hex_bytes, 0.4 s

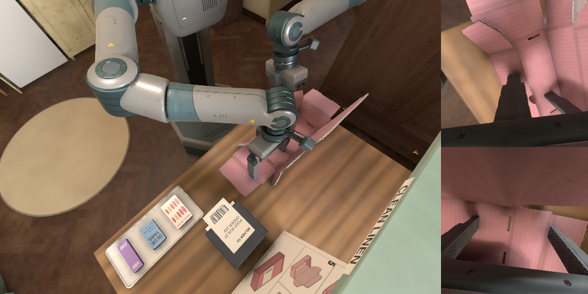R 114 618 251, 5 100 -6, -74 0 -67, 126. L 184 581 418, 16 94 -29, 46 -33 -82, 0. Base. Camera 633, -5 89 44, 100 6 0

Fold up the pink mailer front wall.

8008008008008008000398CB57F7B38906C1BE4FFB800800800
